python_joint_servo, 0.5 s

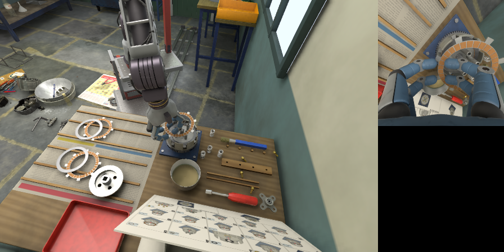R joints 9 32 102 12 46 -117, 850 -50 113, 4 15 -99, -16 98 14, 12, tips 19 -14 130, 18 14 130, -18 15 131, -18 -16 131. Torso joints 391. Camera 1223 -175 626, -56 31 -77, 43 90 5
arm.servo_j([0.157, 0.556, 1.773, 0.214, 0.809, -2.037])
arm.gripper.move(0.012)
arm.move_thumb(0.019, -0.014, 0.130)
arm.move_index(0.018, 0.014, 0.130)
arm.move_middle(-0.018, 0.015, 0.131)
arm.move_ring(-0.018, -0.016, 0.131)
torso.move(0.391)

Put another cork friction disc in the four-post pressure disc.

arm.servo_j([0.138, 0.574, 1.785, 0.235, 0.778, -2.088])
arm.gripper.move(0.000)
arm.move_thumb(0.019, -0.013, 0.129)
arm.move_index(0.018, 0.011, 0.128)
arm.move_middle(-0.018, 0.010, 0.128)
arm.move_ring(-0.018, -0.010, 0.128)
